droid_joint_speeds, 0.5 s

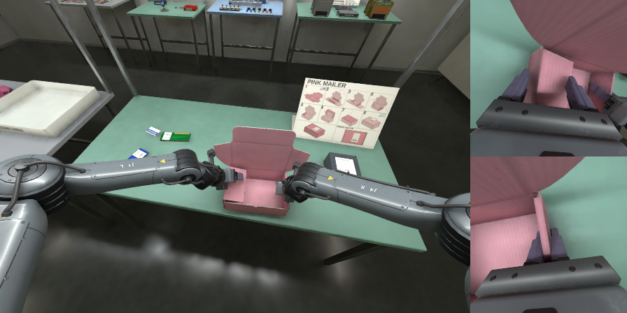R joints 93 24 -121 87 -49 -20 -29, 614 -149 30, 45 -2 -89, 2 -100 3, 15. L joints 90 33 -111 95 -36 -18 -27, 611 74 82, 49 -33 -80, 1 -92 39, 70. Torso joints 385. Base. Head 8 52. Camera 235 10 712, 61 8 -79, 14 -99 0

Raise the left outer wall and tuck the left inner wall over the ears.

[0.00, 0.00, 0.00, 0.00, 0.00, 0.00, 0.00, 0.85, 0.01, -0.24, -0.08, -0.14, -0.30, -0.14, 0.05, 0.56, -0.001, 0.000, 0.000, 0.000, 0.00, 0.00]
